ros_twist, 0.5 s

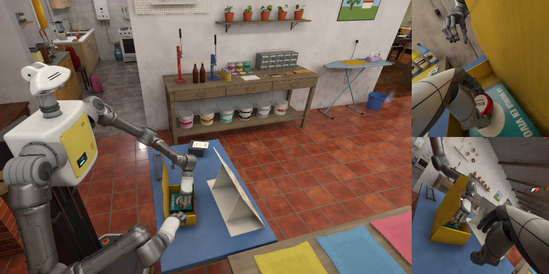R 527 -187 941, 21 46 -86, 36 78 50, 54, tips 13 16 134, 25 86 136, 7 86 135, -12 87 131. L 530 65 824, -15 -8 -99, -9 99 -7, 51, tips 13 -15 134, 25 -81 135, 6 -83 136, -11 -77 131. Base. Camera 646 -816 1821, 2 84 -54, 100 -2 0

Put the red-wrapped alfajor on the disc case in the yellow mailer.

right_twist: {linear: {x: 0.000, y: 0.000, z: 0.000}, angular: {x: 0.00, y: 0.00, z: 0.00}}
right_gripper: {position: 0.054}
right_thumb: {thumb_x: 0.000, thumb_y: 0.000, thumb_z: 0.000}
right_index: {index_x: 0.000, index_y: 0.000, index_z: 0.000}
right_middle: {middle_x: 0.000, middle_y: 0.000, middle_z: 0.000}
right_ring: {ring_x: 0.000, ring_y: 0.000, ring_z: 0.000}
left_twist: {linear: {x: 0.000, y: 0.000, z: -0.001}, angular: {x: 0.00, y: 0.00, z: 0.00}}
left_gripper: {position: 0.053}
left_thumb: {thumb_x: 0.002, thumb_y: 0.015, thumb_z: 0.003}
left_index: {index_x: 0.002, index_y: -0.009, index_z: 0.002}
left_middle: {middle_x: 0.000, middle_y: -0.009, middle_z: 0.003}
left_ring: {ring_x: 0.000, ring_y: -0.003, ring_z: 0.000}
cmd_vel: {linear: {x: 0.000, y: 0.000}, angular: {z: 0.000}}
